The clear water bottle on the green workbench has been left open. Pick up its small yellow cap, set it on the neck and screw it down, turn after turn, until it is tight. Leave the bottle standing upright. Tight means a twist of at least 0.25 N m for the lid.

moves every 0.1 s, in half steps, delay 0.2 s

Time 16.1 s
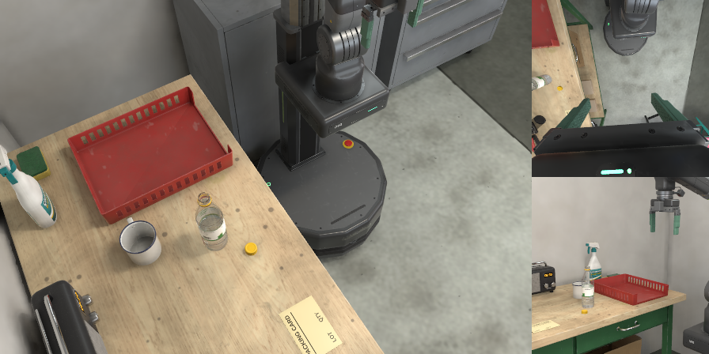C556 R558692464500600500587500550110e539654552

hold
R493506493
R481518482500500500492
R462534466
R443548448500498500486
R429560435
R422566430500500500494
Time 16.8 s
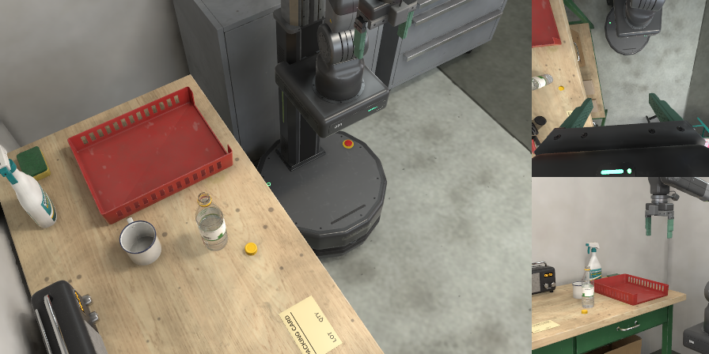C556 R550698457500600500586500550096e542653548

R418568429
R419568427498498502494
R419568427
R418568429498498502494
R418568429
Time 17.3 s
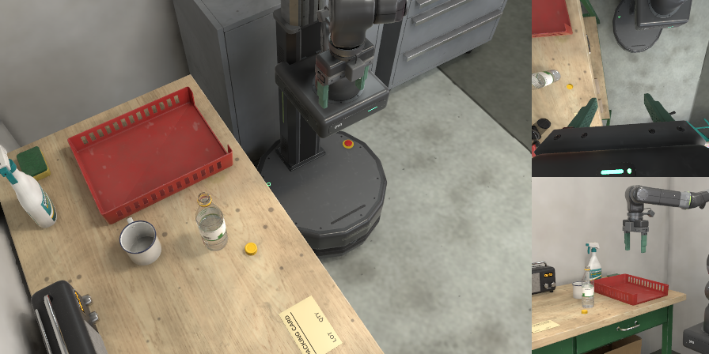C556 R529717438501600500586499551084e545653528

R419568427500500502493
R421570427
R421570427498498502494
R418568429498498502500
R418568429498500502497
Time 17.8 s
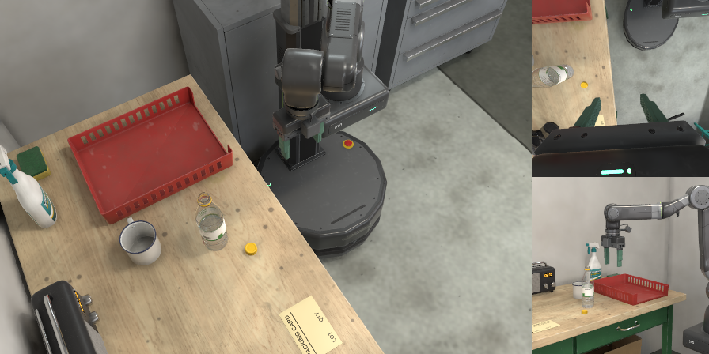C556 R507736418501600501585499552065e538659503

R422572430500500502500
R426576432500498502500
R432582440
R439588445
R453588458
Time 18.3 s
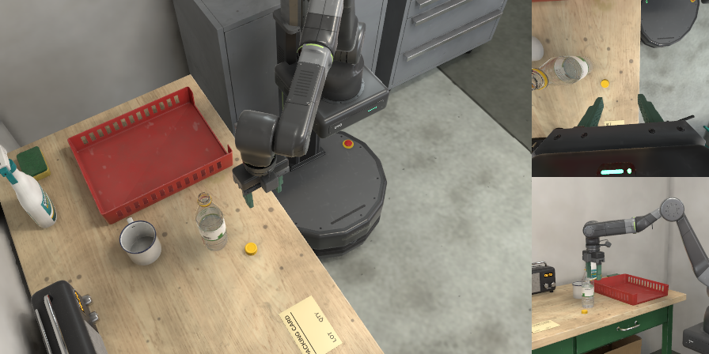C556 R484759398501600501585499553062e527673478

R471582474498498502500
R484564487
R495546495
R498526500
hold
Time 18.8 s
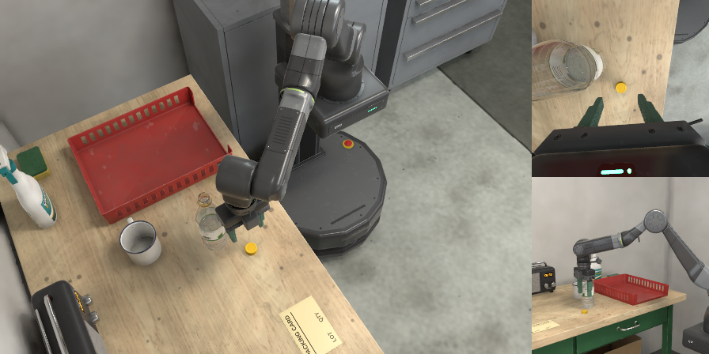C556 R478777392500600501584500554062e521683467

R502500502
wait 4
R501496504
hold
hold
R501500504500500500497
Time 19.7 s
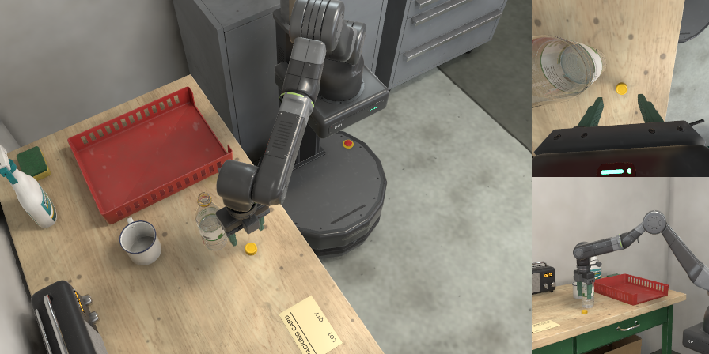C556 R478778392500600500584500554062e521683467

R504510503
R504522501500500500491
R506542499
R506556499500500500497
R504560501
